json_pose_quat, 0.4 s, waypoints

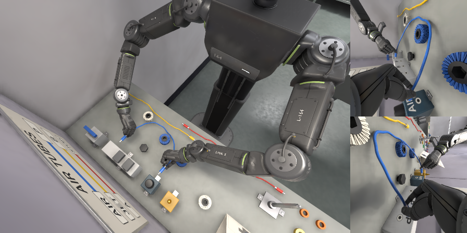R 534 -269 75, 67 1 -74, -1 100 0, 0, tips 13 30 104, 13 49 105, 6 37 56, -8 35 50, -18 34 45. L 528 -15 75, 71 1 -71, -1 100 0, 0, tips 12 -29 106, 13 -46 106, 5 -37 56, -8 -35 50, -18 -34 45. Base. Camera 606 113 851, -35 -29 -89, -62 78 -1
{"right": {"position": [0.534, -0.269, 0.075], "rotation": [0.362, -0.005, 0.932, 0.002], "gripper": 0.000, "thumb": [0.013, 0.030, 0.104], "index": [0.013, 0.049, 0.105], "middle": [0.006, 0.037, 0.056], "ring": [-0.008, 0.035, 0.050], "little": [-0.018, 0.034, 0.045]}, "left": {"position": [0.528, -0.015, 0.075], "rotation": [0.383, -0.005, 0.924, 0.004], "gripper": 0.000, "thumb": [0.012, -0.029, 0.106], "index": [0.013, -0.046, 0.106], "middle": [0.005, -0.037, 0.056], "ring": [-0.008, -0.035, 0.050], "little": [-0.018, -0.034, 0.045]}, "base": [0.000, 0.000, 0.000]}

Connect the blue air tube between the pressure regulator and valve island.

{"right": {"position": [0.539, -0.269, 0.063], "rotation": [0.342, -0.005, 0.940, 0.001], "gripper": 0.001, "thumb": [0.013, 0.033, 0.103], "index": [0.014, 0.045, 0.104], "little": [-0.017, 0.034, 0.045]}, "left": {"position": [0.532, -0.017, 0.061], "rotation": [0.383, -0.008, 0.924, 0.004], "thumb": [0.013, -0.041, 0.103], "index": [0.014, -0.039, 0.104], "little": [-0.018, -0.035, 0.044]}}
